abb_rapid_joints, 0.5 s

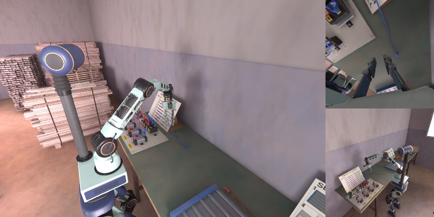R joints -10 45 26 72 -29 81 -35, 552 181 184, -7 -27 -96, 96 -26 0, 28. Torso joints 368. Base. Camera -15 -695 818, 45 78 -43, 86 -50 -2
MoveAbsJ [-10.2,44.7,25.9,72.1,-29.4,80.5,-35.0], vmax, fine, tool0;
g_MoveTo 27.8;
Set_torso [368.2];
Set_base [0.0,0.0,0.0];

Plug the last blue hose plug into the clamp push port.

MoveAbsJ [-16.4,58.0,17.8,63.8,-43.4,85.1,-42.0], vmax, fine, tool0;
Set_base [-0.1,-0.2,0.0];
